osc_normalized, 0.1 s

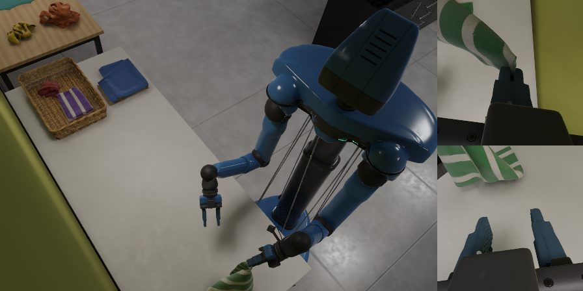R 495 -184 1030, 53 57 -63, 71 -70 -4, 48. L 554 59 1141, 57 -44 -69, 51 -47 72, 3. Base. Camera 1016 136 2554, -47 -31 -83, -64 76 8

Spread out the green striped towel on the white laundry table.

[-0.012, 0.003, 0.002, 0.008, -0.017, 0.013, -0.02, -0.023, -0.003, 0.062, -0.083, 0.064, -0.001, 1.00, 0.000, 0.000, 0.000]
